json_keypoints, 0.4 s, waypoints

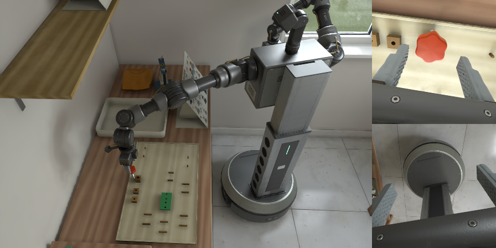R 378 -87 995, 0 0 -100, 0 -100 0, 110. L -176 865 921, -1 2 -100, 93 -38 -1, 67. Base. Camera -1020 764 2063, 67 -14 -73, -23 -97 -2
{"right": {"points": [377.9, -87.1, 1115.2, 377.8, -22.2, 995.2, 377.8, -152.2, 995.2]}, "left": {"points": [-175.4, 862.7, 1040.5, -135.8, 848.3, 920.0, -216.2, 880.9, 921.0]}, "base": [0.0, 0.0, 0.000]}

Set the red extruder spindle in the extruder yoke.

{"right": {"points": [377.7, -86.9, 1115.2, 377.8, -22.0, 995.2, 377.7, -152.0, 995.2]}, "left": {"points": [-179.4, 868.8, 1022.8, -138.8, 853.8, 902.8, -219.7, 885.0, 902.8]}, "base": [-0.1, 0.0, 0.001]}
